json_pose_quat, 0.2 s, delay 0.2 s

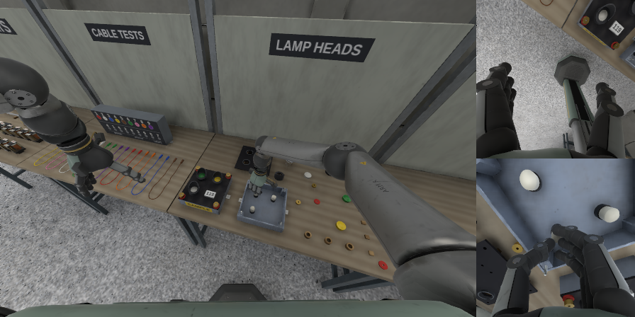R 600 -107 73, -1 -1 -100, -80 60 0, 3, tips 0 -10 145, 23 4 145, 0 11 147, -23 5 145. L 425 383 390, -1 -1 -100, 17 -98 0, 126, tips 0 76 145, 23 -74 147, 0 -74 147, -23 -74 147. Base. Camera 137 3 801, 69 -1 -73, -1 -100 0
{"right": {"position": [0.600, -0.107, 0.073], "rotation": [0.005, 0.447, -0.895, 0.001], "gripper": 0.003, "thumb": [0.000, -0.010, 0.145], "index": [0.023, 0.004, 0.145], "middle": [0.000, 0.011, 0.147], "ring": [-0.023, 0.005, 0.145]}, "left": {"position": [0.425, 0.383, 0.390], "rotation": [0.002, 0.996, 0.088, -0.003], "gripper": 0.126, "thumb": [0.000, 0.076, 0.145], "index": [0.023, -0.074, 0.147], "middle": [0.000, -0.074, 0.147], "ring": [-0.023, -0.074, 0.147]}, "base": [0.000, 0.000, 0.000]}

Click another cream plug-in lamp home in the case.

{"right": {"position": [0.600, -0.104, 0.056], "rotation": [0.003, 0.447, -0.895, 0.001], "index": [0.023, 0.005, 0.145], "middle": [0.000, 0.011, 0.146], "ring": [-0.023, 0.004, 0.144]}, "left": {"position": [0.423, 0.381, 0.391], "rotation": [0.002, 0.996, 0.087, -0.003]}}
